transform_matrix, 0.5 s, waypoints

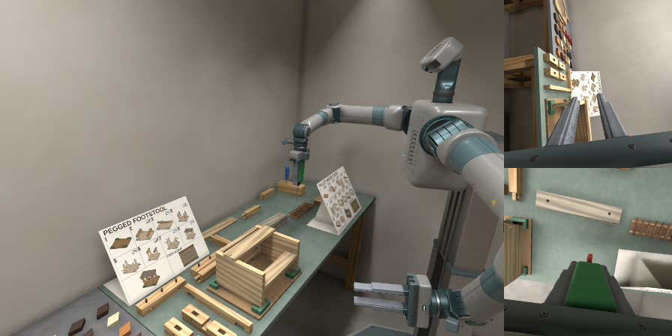R 570 -180 313, 1 1 -100, -36 -93 -1, 42. L 306 507 260, 99 0 -11, 11 0 99, 34. Base. Camera 406 1206 823, 27 -91 -31, -96 -28 1
right matrix: 0.933 -0.360 0.008 0.570 -0.360 -0.933 0.005 -0.180 0.005 -0.008 -1.000 0.313; gripper: 0.042
left matrix: -0.004 0.111 0.994 0.306 1.000 0.001 0.004 0.507 -0.001 0.994 -0.111 0.260; gripper: 0.034
base: 0.000 0.000 0.000

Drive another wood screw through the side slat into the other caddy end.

right matrix: 0.936 -0.351 0.006 0.518 -0.351 -0.936 0.005 -0.378 0.004 -0.006 -1.000 0.280; gripper: 0.032
left matrix: -0.005 0.110 0.994 0.306 1.000 0.001 0.005 0.507 -0.001 0.994 -0.110 0.261
